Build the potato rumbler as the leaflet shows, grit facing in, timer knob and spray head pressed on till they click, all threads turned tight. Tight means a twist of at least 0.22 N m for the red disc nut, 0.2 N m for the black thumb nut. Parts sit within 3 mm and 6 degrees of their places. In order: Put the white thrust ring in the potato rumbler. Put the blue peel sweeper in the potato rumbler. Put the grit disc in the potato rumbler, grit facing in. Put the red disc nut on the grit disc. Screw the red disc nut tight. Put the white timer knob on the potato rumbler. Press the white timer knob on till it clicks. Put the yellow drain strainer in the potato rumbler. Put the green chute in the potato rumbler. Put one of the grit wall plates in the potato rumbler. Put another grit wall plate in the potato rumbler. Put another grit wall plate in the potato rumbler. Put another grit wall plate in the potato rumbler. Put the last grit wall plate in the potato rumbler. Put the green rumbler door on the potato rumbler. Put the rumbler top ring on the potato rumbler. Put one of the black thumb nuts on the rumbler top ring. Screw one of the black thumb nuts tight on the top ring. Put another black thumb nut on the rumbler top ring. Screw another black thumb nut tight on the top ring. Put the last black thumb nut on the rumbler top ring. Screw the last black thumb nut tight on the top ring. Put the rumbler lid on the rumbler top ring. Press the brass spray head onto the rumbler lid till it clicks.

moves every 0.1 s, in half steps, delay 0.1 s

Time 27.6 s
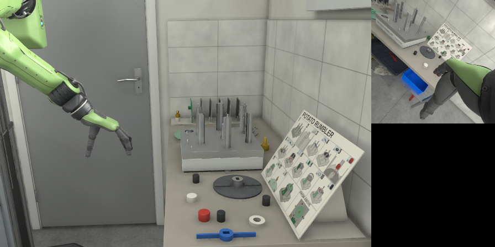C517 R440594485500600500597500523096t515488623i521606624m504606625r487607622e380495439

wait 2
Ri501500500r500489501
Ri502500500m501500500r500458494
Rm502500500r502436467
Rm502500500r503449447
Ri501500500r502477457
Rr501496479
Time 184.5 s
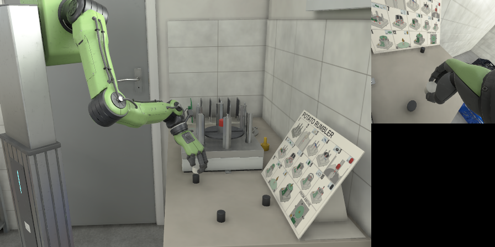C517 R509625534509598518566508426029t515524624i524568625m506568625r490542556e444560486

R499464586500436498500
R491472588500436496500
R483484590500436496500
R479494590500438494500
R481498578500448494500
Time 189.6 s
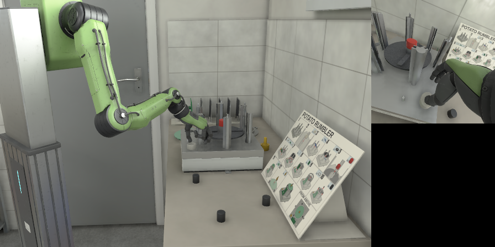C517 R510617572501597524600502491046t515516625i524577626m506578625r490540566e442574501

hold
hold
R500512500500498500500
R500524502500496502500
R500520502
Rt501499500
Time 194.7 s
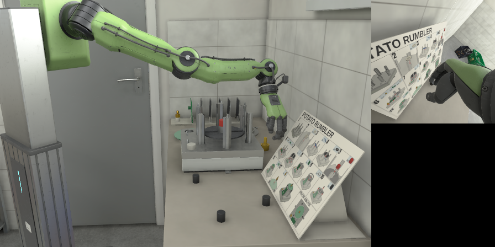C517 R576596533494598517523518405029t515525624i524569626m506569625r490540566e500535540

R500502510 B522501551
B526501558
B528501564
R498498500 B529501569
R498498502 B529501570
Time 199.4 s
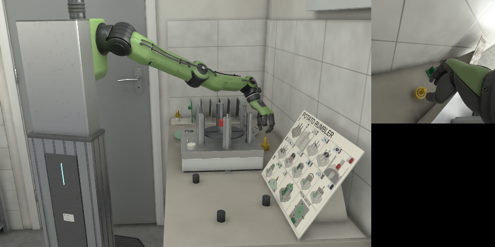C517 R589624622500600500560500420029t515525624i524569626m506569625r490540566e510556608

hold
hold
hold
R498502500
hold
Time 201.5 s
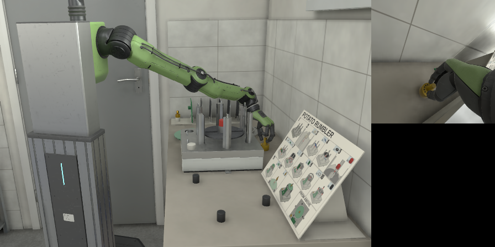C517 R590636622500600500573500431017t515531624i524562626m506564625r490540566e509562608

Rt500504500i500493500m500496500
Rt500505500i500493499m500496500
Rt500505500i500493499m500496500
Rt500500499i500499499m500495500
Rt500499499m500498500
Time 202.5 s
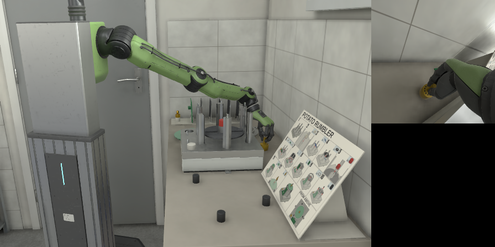C517 R590636622500600500573500431004t515537624i524554625m506559625r490540563e509562608

Rt502514495r500500497
Rr500500497
R500494502500502500500
R500486502500506500500r500501497
R500472500500512500500
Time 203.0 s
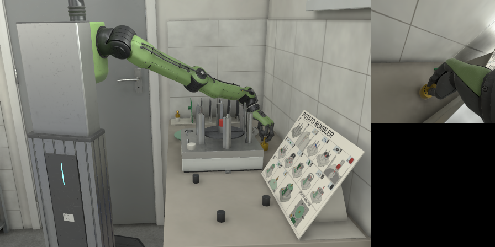C517 R590634623500600500571500430004t514537624i524554625m506559625r490540559e509561608

R500460500500518500500
R500458500500518500500m499492496r500501498
R498466500500514500500
R498478500
R500490500r500502499
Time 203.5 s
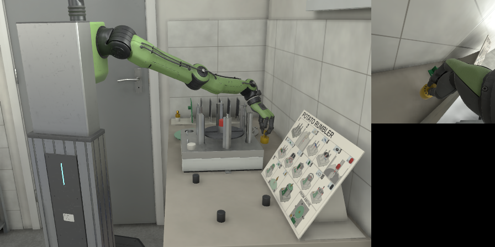C517 R590626623500600500562500422004t514537624i524553625m506558625r490542556e510559608

hold
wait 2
R498496500
R498482500e500486498
R498466500e500466498
R498450500e500454498
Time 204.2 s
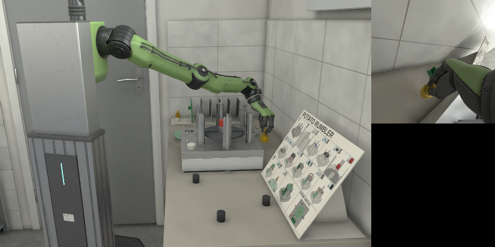C517 R590624623500600500562500422004t514537624i524553625m506558625r490544555e510558608

R498444498e500452498
R500440500e502452498
R500446500e500454498
R498456500e500456500
R498468498e498460502
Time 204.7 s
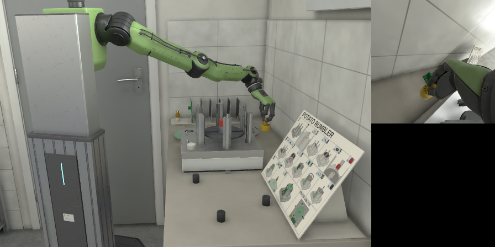C517 R590609623500600500562500422004t514537624i524553625m506558625r490544555e510542608

Re498478502
R498496500
hold
hold
hold
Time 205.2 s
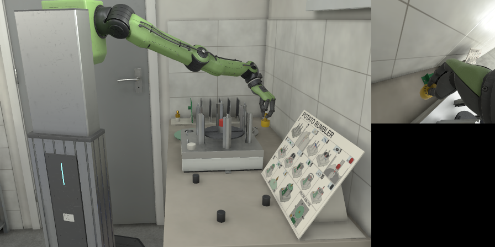C517 R590606623500600500562500422004t514537624i524553625m506558625r490544555e510539608

R502490518500490492500
R505482540500478484500
R495478566498462478500
R479476580500450476500
R453476583500442476500t502515495m500492496
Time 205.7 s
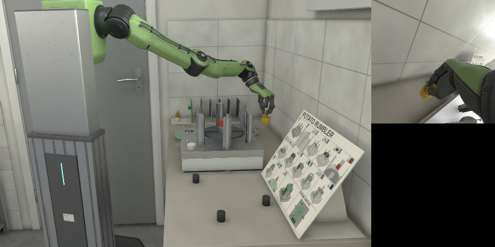C517 R590603632511599500576491436004t514537624i524553625m506558625r490544555e507548599

R431478577500440478500t503518494i498491497m500490496
R409482563498438480500t503520492i497490496m500489495
R395486549498438484500
R384488534498438486500
R380490520498440490500t503519493
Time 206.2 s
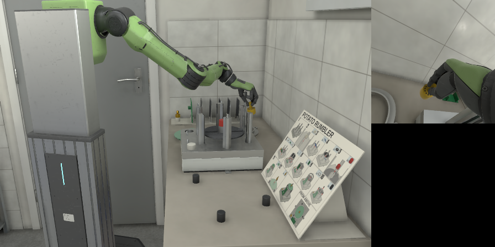C517 R572598647527596508595476478003t514538624i524553625m506559625r490544555e504554581

R378494508498440494500
R378498498496442498500
R380506488494444502500
R382514482492448508500
R386524472490452514500
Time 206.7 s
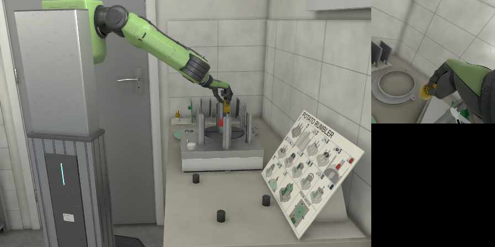C517 R541596648525595519591470529003t514538624i523553625m506559625r490544555e508541559

R391532461486456518500
R397538449482460520500
R403542443480464522500
R423536449482472520500
R445526461486480518500
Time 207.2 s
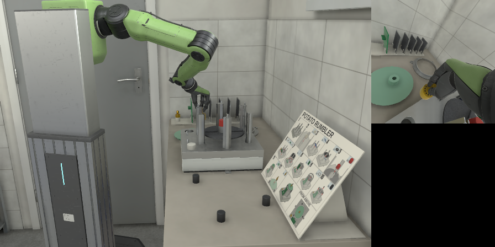C517 R511605636502599510574492566003t514538624i523553625m506559625r490544555e516519556

R464518472488486514500
R472514478490490510500
R480510482494492506500t502514495i499493497m500491495
R486506486496496504500t502513496m500491496
R492502492496498504500
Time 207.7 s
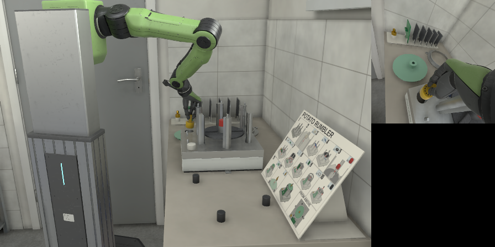C517 R502609629492600502567504574003t514538624i524553625m506559625r490544555e518513560

R496502498498498502500i498494498
hold
R500500502
hold
R500498502498496498500
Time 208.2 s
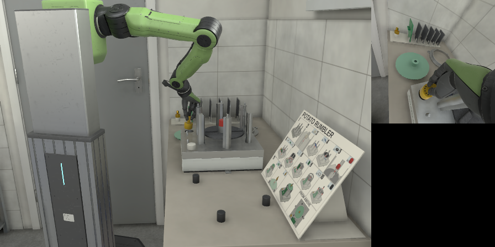C517 R501610629491600501566506575003t514537624i524553625m506559625r490544555e519512561

R502500504498492496500
hold
hold
hold
R500502502e502500508
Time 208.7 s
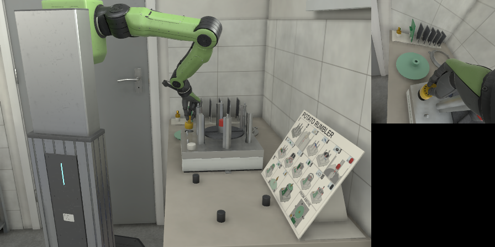C517 R501609629492600500564505577003t514537624i524553625m506559625r490544555e519512562

R500514502e502510508
R498526502e502524504
R498530500500498500500e500530502
R500520500e500520502
R500508500e500508502
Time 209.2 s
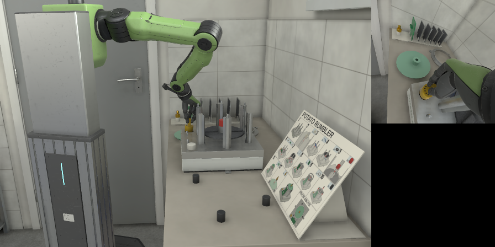C517 R501614629492600500563505577003t514537624i524553625m506559625r490544555e519516563

hold
hold
hold
hold
R500504500e500504500
R500516500e500516500
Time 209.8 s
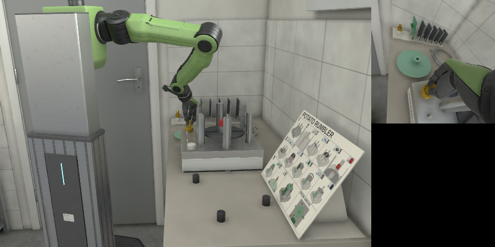C517 R501615629492600500563505578003t514537624i524553625m506559625r490544555e519517562

R500528500e500528502
R500530500e500530502
R498520500e502520504
Re500508502
Rt503515494m499491495
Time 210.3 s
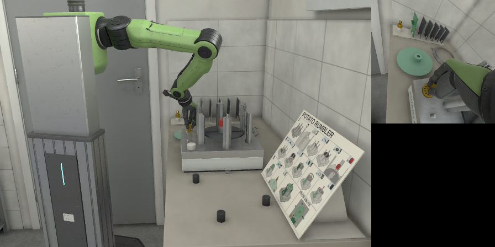C517 R501620629492600500563505577004t514537625i524553625m506558625r490544555e519522563

Rt503517494i498493497m499490495
Rt503514495i498494498m500491496
Rt502513496i498495498m500492496
Rt501506498i499498499m500496498
Rt499500500i500500499m499500500
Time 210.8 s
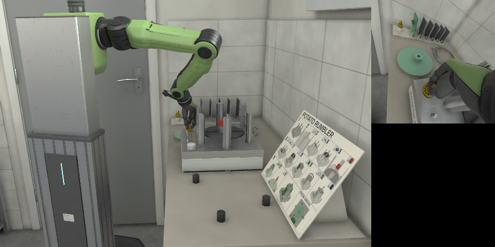C517 R501620629492600500563505578003t515537624i524553626m506558625r490544555e519522562

Rt500499500i500501500m500502500
Rt500498500i500503500m500503500
Rt500497500i500504500m500504500
Rt501491500i501513500m500509500r500499503
R500500500t501492500i500511500m501508501r500499505
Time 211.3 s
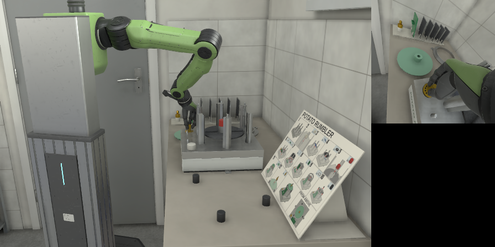C517 R501621629492600499563505577011t514534625i524557625m505562625r490544555e519522562

Rt501495499m501503500r500499505
Ri499502500m501499500r500499505
Rr500499505
Rr500498504
Rr500499503
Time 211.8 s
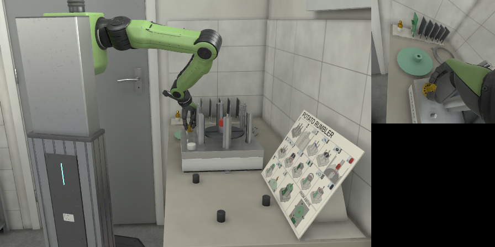C517 R501621629492600500563505577024t515528624i524566625m506567625r490542564e519523562

Rr500499502
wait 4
R502500500
hold
hold
hold
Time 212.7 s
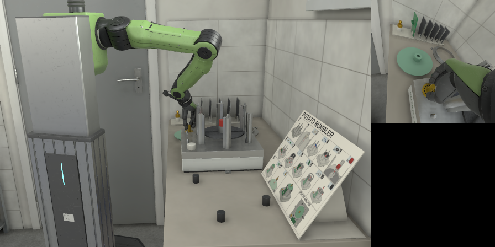C517 R502621629492600500563505577024t515527624i524566625m506567625r490540566e519522562

R500494500e502492504
R500480500e502478504
R498462500e500462502
R498452500e502452504
R500450500e502450504
R500458498e500460498
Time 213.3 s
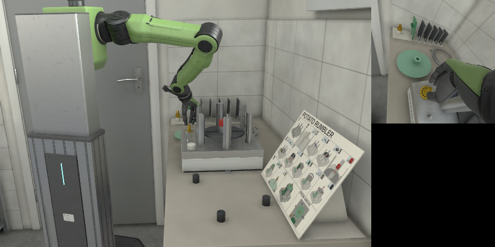C517 R501614629492600499563505577024t515527624i524566625m506567625r490540566e519515563

R500474498e498476496
R500490500
hold
hold
hold
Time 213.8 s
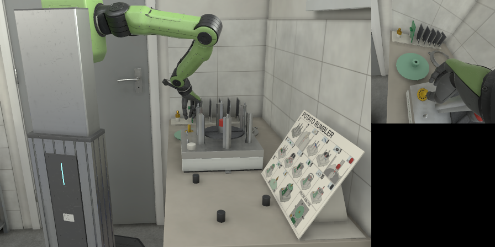C517 R502608629492600500563505577024t515527624i524566625m506567625r490540566e519510563

hold
R518500512500494496500t500494500i500506500m500506500
R540498525500486490500
R567496541500476482500
R583490551500468478500
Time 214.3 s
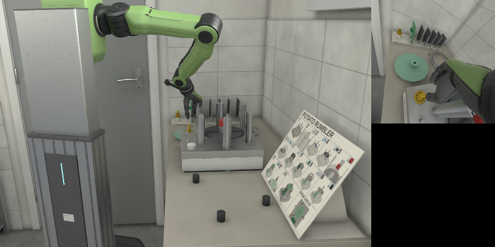C517 R507608633497600499558502582034t515523624i524571625m506572625r490540566e520508566

R593482555502468476500
R593476553502470476500
R591468551502472476500
R591462547502476476500
R591458543502482476500
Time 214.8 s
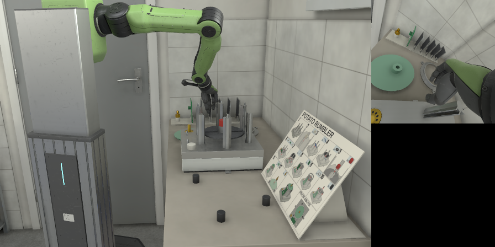C517 R529603645516599501535493593036t515522624i524572625m506573625r490540566e522503572

R591454539502486478500
R592450533504492478500
R592448525506496480500
R592446519506502480500
R588444515506504482500
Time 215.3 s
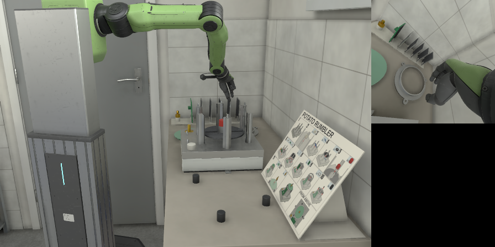C517 R554591655535594506522485596036t515522624i524572625m506573625r490540566e522498576

R572452509506506484500
R552464503504506488500
R528480502
hold
hold
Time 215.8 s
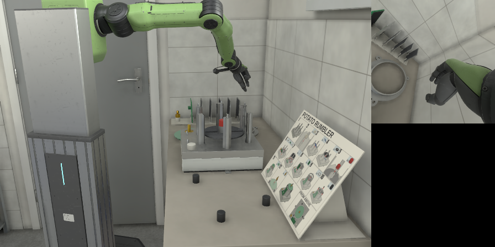C517 R571580657546589508524479595036t515522624i524572625m506573625r490540566e522496578

hold
hold
B500500499
B500500489
B500500472
R502500496502500500500 B500500453
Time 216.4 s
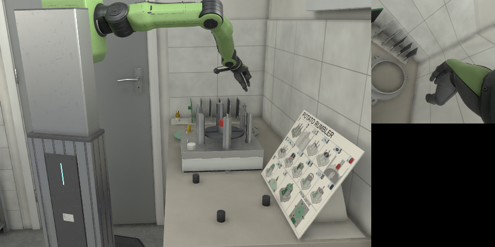C517 R574580652546589506527479594036t515522624i524572625m506573625r490540566e522496573

B500500444
R502500494 B500500443
B500500453
B500500470
R496498506
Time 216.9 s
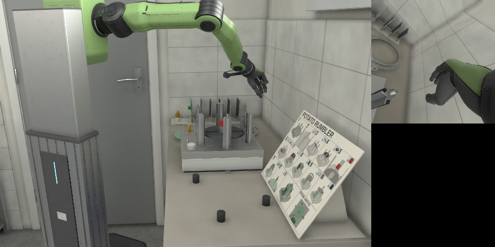C517 R584580618546589499543478588036t515522624i524572625m506573625r490540566e519497550

R496498506
hold
hold
R500500498
hold
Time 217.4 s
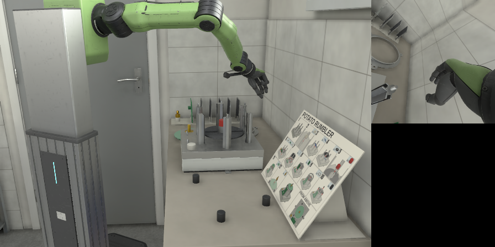C517 R584580618546589499543478588036t515522624i524572625m506573625r490540566e519497550

hold
hold
R510492500500494500500
R524484496500488500500
R536474492502482500500
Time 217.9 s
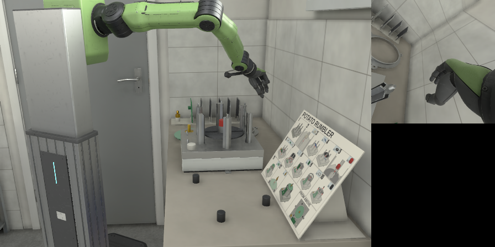C517 R586579618546589501539478589036t515522624i524572625m506573625r490540566e519497550

R542468485502476498500
R544460479502472496500
R540456473504470496500
R536450468506470494500
R531448462506470494500
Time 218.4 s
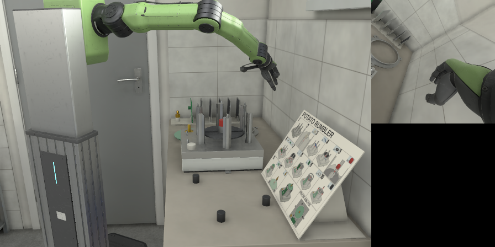C517 R597568613547587515516475595036t515522624i524572625m506573625r490540566e518499547

R522454464506474494500
R512466470504480494500
R504482484502488496500
hold
hold
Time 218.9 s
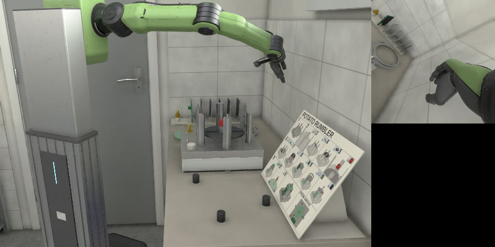C517 R600561607548584525500471596036t515522624i524572625m506573625r490540566e518500546

R500500500
R500500500
R500504500
R498512500e500514500
R498522500e500524498
R500530502e500532500
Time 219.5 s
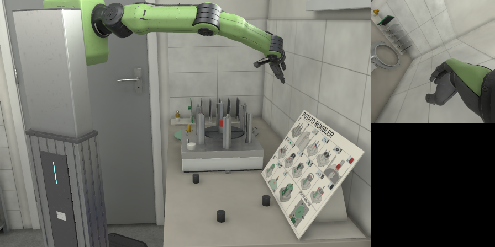C517 R600562607548584525500471596036t515522624i524572625m506573625r490540566e518501546

R500538502e500542500
R500544500e500546498
R500552500e498550496
R500554500e498552496
R500550502e500550498
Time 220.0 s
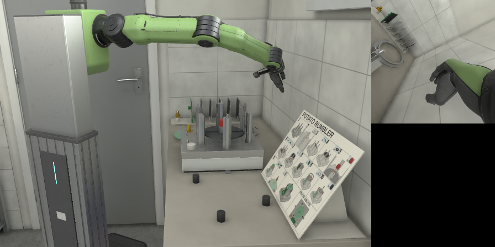C517 R600573607548584525500471596036t515522624i524572625m506573625r490540566e518511546

R502548502e500548498
R502546502e500548498
R502548500e500548498
R502548500e500548498
R502548500e500548498
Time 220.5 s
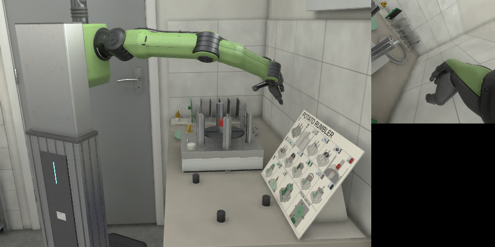C517 R600587607548584525500471596036t515522624i524572625m506573625r490540566e518527546

R502548500e500548498
R502548502e500548498
R502548502e500548498
R502546502e500548498
R502546500e500548498
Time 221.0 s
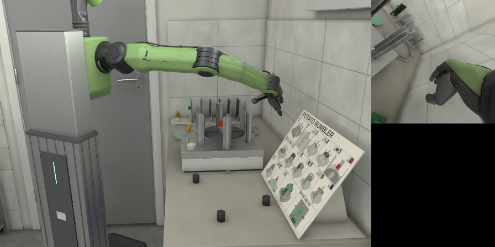C517 R600598607548584525500472596036t515522624i524572625m506573625r490540566e518537546

R502546500e500546500
R500548502e500548498
R500546502e500548498
R502548502e500548498
R502548500e500548498
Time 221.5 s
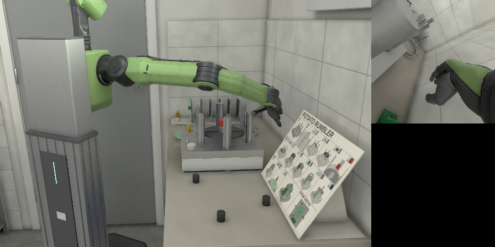C517 R600611607548584525500471596036t515522624i524572625m506573625r490540566e518549546

R502548500e500548498
R502548500e500548498
R502548502e500548498
R500546502e500546500
R500538502e500544502
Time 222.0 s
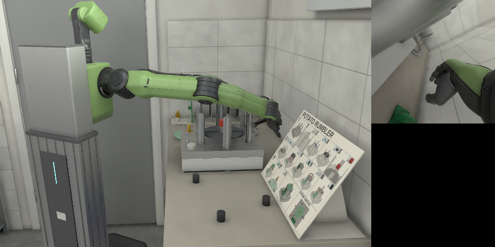C517 R600624607548584525500472596036t515522624i524572625m506573625r490540566e518564546

R502528500e500536502
R500520500e500524500
Re500510502
hold
R498502500
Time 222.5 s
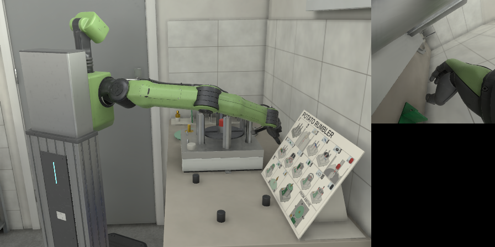C517 R600630607548584525500471596036t515522624i524572625m506573625r490540566e518569546

hold
R500502500
hold
R502500494498502502500
R508500484496506506500
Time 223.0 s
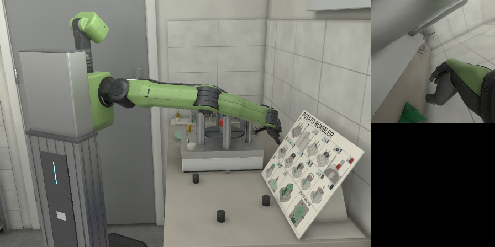C517 R600630607547585524501472596036t515522624i524572625m506573625r490540566e518569546

R514500468490510512500
R519498454484516520500
R519498454484518520500
R516496464486516516500
R508498478490510510500
